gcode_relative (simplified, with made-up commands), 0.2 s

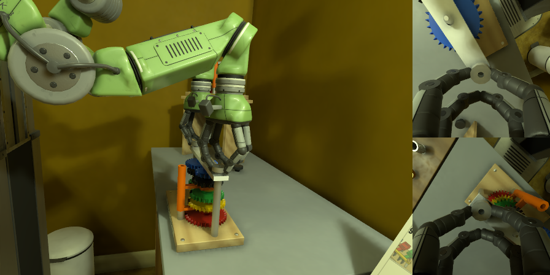R 351 -154 181, 0 0 -100, -59 81 1, 21, tips 18 -18 146, 18 19 146, -18 4 141, -18 -5 141. L 366 82 180, 0 0 -100, -81 59 0, 21, tips 18 17 146, 18 -19 146, -18 -6 141, -18 4 141. Base. Camera 146 -605 335, 33 92 -20, 94 -33 5

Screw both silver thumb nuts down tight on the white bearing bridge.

T1 G91 G1 X2.1 Y-7.0 Z-0.2 A-0.1 B0.1 C-24.3 S5.6
T1 M100 (thumb) 0.8 -1.1 1.0
T1 M100 (index) 0.0 1.0 1.0
T1 M100 (middle) 0.0 1.1 1.2
T1 M100 (ring) 0.0 0.0 1.0
T2 G91 G1 X5.6 Y-5.4 Z-0.1 A0.0 B0.1 C-24.2 S5.9
T2 M100 (thumb) -0.3 1.2 1.0
T2 M100 (middle) 0.0 -0.9 0.0
